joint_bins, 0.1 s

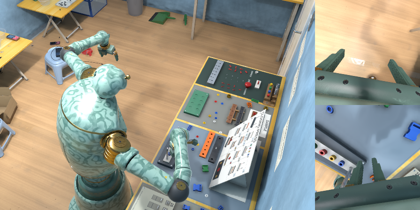R joints 83 56 -82 128 111 -109 -81, 408 -223 84, 2 0 -100, 11 -99 0, 23. L joints 114 112 -108 84 104 -83 46, 290 734 98, 17 19 -97, 73 -68 0, 110. Torso joints 243. Base. Camera -25 -1032 1479, 25 64 -73, 93 -35 1

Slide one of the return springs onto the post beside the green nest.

125 146 131 133 127 134 123 53 128 128 128 128 128 128 128 255 128 128 128 128
